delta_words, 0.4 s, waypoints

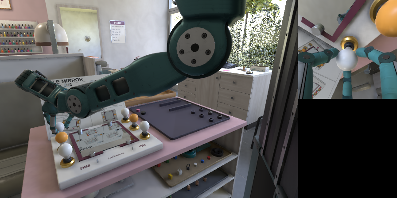R -404 336 672, -17 97 19, -77 0 -64, 43, tips 0 -30 152, 26 15 152, -27 15 152. Base. Camera 427, -1 30 95, 100 2 0

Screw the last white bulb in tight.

R away 1 ccw 42 open 9t500496500i503502500m496502500 B500500500
